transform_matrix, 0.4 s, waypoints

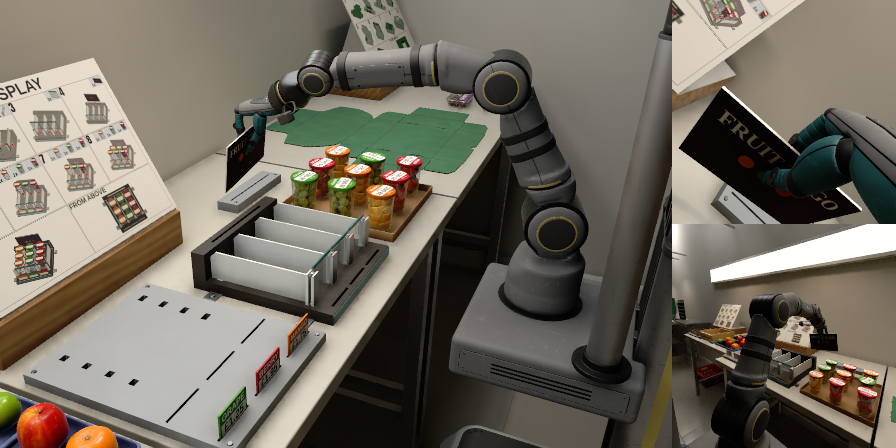R 636 68 969, 27 -7 -96, 96 2 27, 0, tips 13 31 105, 18 42 106, 3 44 105. Base. Camera -15 1096 1401, 36 -82 -45, -91 -41 2
matrix: 0.001 0.963 0.271 0.636 0.998 0.018 -0.068 0.068 -0.070 0.271 -0.960 0.969; gripper: 0.000; thumb: 0.013 0.031 0.105; index: 0.018 0.042 0.106; middle: 0.003 0.044 0.105
base: 0.000 0.000 0.000

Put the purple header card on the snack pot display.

matrix: -0.001 0.960 0.281 0.582 0.997 0.023 -0.075 0.162 -0.078 0.280 -0.957 0.965; thumb: 0.014 0.038 0.103; index: 0.017 0.038 0.104; middle: 0.003 0.043 0.105
base: 0.000 -0.001 0.000
